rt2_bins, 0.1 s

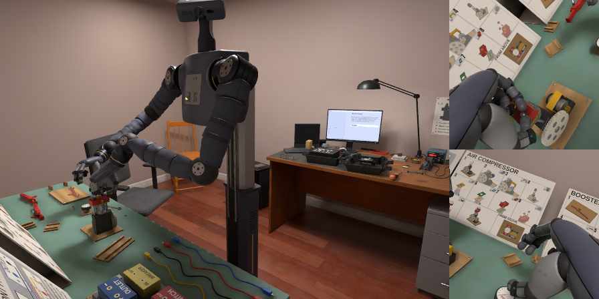R 498 -281 983, 29 51 -81, 83 29 48, 46, tips 15 16 124, 24 77 126, 7 77 126, -10 40 66, -21 39 60. L 471 -61 985, 0 0 -100, -97 25 0, 1, tips 18 -33 107, 19 -55 108, 7 -43 74, -10 -40 66, -21 -39 59. Base. Camera 637 978 1383, -54 -81 -23, -83 56 -2

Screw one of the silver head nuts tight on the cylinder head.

0 128 128 128 128 128 128 132 128 128 128 128 128 128 128 128 128 128 128 128 128 128 128 128 128 128 127 128 126 255 128 126 127 128 128 128 128 128 127 128 128 127 128 128 128 128 128 128
